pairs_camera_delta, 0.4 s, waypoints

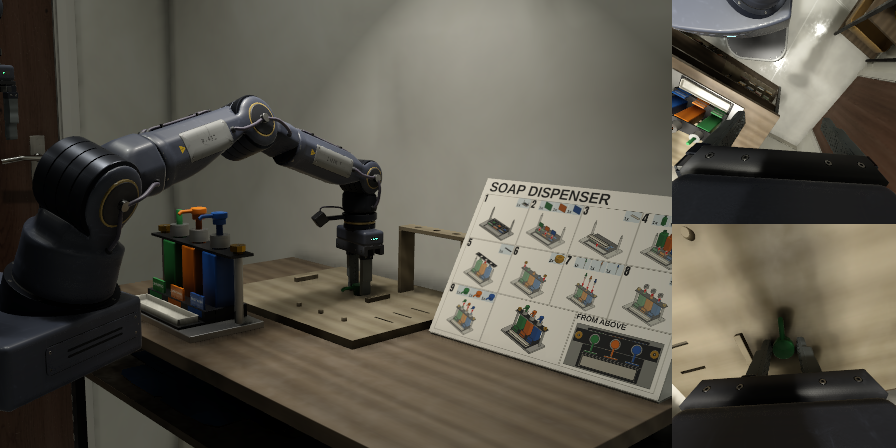R 47 127 1585, 0 99 16, -49 -14 86, 36. L -641 -168 1436, -1 99 16, -93 -6 37, 110. Base. Camera 1192, 0 -99 -16

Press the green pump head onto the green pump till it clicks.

R: position x=-2 y=-3 z=-1 grip=-17 | L: position x=+0 y=+0 z=+0 | base forward=+0 left=+0 turn_left=+0.0
